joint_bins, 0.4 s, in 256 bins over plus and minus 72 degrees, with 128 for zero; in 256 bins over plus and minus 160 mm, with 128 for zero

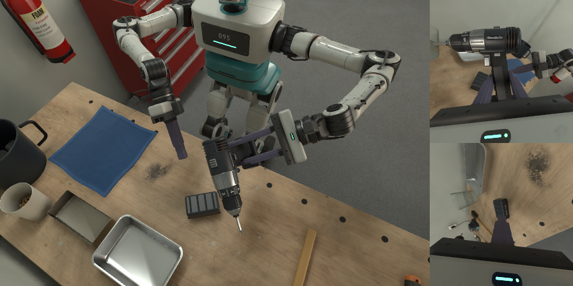R joints 105 12 -88 73 -89 54 -48, 624 109 145, 47 54 -70, -74 -19 -65, 0. L joints -54 111 65 86 151 -50 -19, 586 271 222, 53 -75 -38, -53 -65 54, 42. Torso joints 254. Camera 883 420 804, -44 -31 -84, -49 87 -7

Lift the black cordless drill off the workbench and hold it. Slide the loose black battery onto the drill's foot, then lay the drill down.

126 125 125 129 120 123 162 125 128 128 128 128 128 128 128 63 128
